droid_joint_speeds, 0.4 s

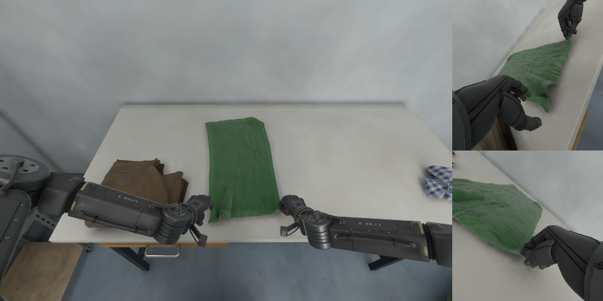R joints 48 55 -102 108 -13 -46 106, 444 -198 825, 17 12 -98, 98 6 17, 0, tips 19 45 101, 18 53 108, 4 33 99, -11 38 102, -23 40 92. L joints 72 37 -124 116 2 -54 97, 410 67 866, 8 -4 -100, -89 45 -9, 43, tips 13 -11 105, 18 -67 105, 3 -67 106, -11 -68 102, -23 -69 92. Torso joints 833. Base. Head 0 49. Camera 132 0 1500, 66 0 -75, 0 -100 0

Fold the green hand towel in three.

[0.00, 0.00, 0.00, 0.00, 0.00, 0.00, 0.00, 1.00, 0.000, 0.000, 0.000, 0.000, 0.000, 0.000, 0.000, 0.000, 0.000, 0.000, 0.000, 0.000, 0.000, 0.000, 0.000, -0.13, -0.21, 0.01, -0.28, 0.05, -0.02, 0.10, 0.47, 0.000, 0.000, 0.000, -0.002, -0.001, 0.000, 0.000, 0.000, 0.000, 0.000, 0.000, 0.000, 0.000, 0.000, 0.000, 0.002, 0.000, 0.000, 0.000, 0.00, 0.00]
